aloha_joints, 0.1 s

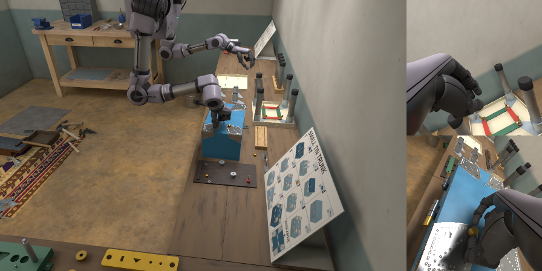R joints -16 3 122 37 -91 -64, 308 -181 947, 0 0 -100, 32 95 0, 11, tips 15 28 108, 22 64 110, 5 44 68, -11 41 61, -27 38 55. L joints -20 16 130 23 -44 8, 440 258 1083, 41 -28 -87, -90 4 -44, 7, tips 15 -36 124, 21 -58 126, 5 -58 125, -11 -40 66, -27 -38 60. Torso joints 637. Base. Camera 388 -1298 1623, -11 83 -55, 99 13 0
[-0.348, 0.285, 2.268, 0.395, -0.767, 0.139, 0.07, 0.015, -0.036, 0.124, 0.021, -0.058, 0.126, 0.005, -0.058, 0.125, -0.011, -0.040, 0.066, -0.027, -0.038, 0.060, -0.285, 0.052, 2.131, 0.653, -1.588, -1.124, 0.11, 0.015, 0.028, 0.108, 0.022, 0.064, 0.110, 0.005, 0.044, 0.068, -0.011, 0.041, 0.061, -0.027, 0.038, 0.055, 0.637, 0.000, 0.000, 0.000]

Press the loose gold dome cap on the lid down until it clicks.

[-0.348, 0.284, 2.268, 0.395, -0.768, 0.138, 0.07, 0.015, -0.036, 0.124, 0.021, -0.058, 0.126, 0.005, -0.057, 0.125, -0.011, -0.040, 0.066, -0.027, -0.038, 0.059, -0.284, 0.057, 2.149, 0.657, -1.602, -1.111, 0.10, 0.015, 0.029, 0.108, 0.022, 0.063, 0.110, 0.005, 0.044, 0.072, -0.011, 0.040, 0.065, -0.027, 0.038, 0.058, 0.637, 0.000, 0.000, 0.000]
